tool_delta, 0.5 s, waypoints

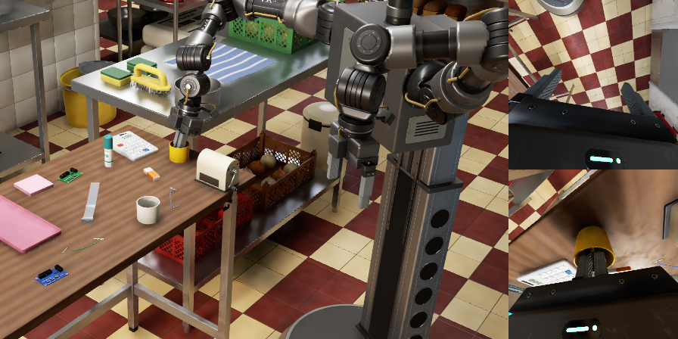R -166 1064 2016, -22 96 -16, 60 0 -80, 6. L 228 742 1291, 0 100 0, 40 0 -92, 110. Base. Camera 1092, 3 48 87, 100 -6 0

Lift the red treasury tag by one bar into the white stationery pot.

R502498511500500500502 L501500500 B500500500
